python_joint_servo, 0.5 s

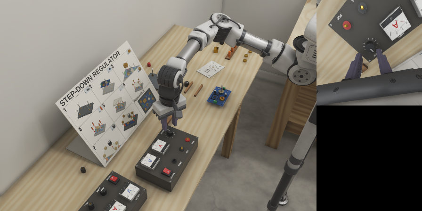R joints -13 109 -91 89 -72 89 121, 519 475 105, 0 1 -100, 32 95 1, 33. Torso joints 628. Base. Camera 43 1054 930, 48 -53 -70, -76 -65 -4
arm.servo_j([-0.235, 1.897, -1.592, 1.558, -1.248, 1.545, 2.108])
arm.gripper.move(0.033)
torso.move(0.628)
base.move(0.000, 0.000, 0.000)

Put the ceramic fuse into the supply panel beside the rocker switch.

arm.servo_j([-0.001, 1.874, -1.576, 1.651, -1.276, 1.536, 1.877])
arm.gripper.move(0.026)
